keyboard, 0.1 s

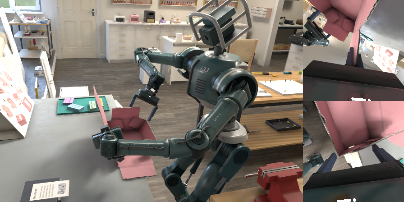R -32 593 1207, -40 85 -33, -88 -46 -13, 110. L -159 555 959, -20 24 95, -92 28 -26, 3. Base. Camera 688, 2 39 92, 100 -5 0

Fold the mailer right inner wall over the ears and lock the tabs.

R> a5 f2 s7 i1 x1 L> x3
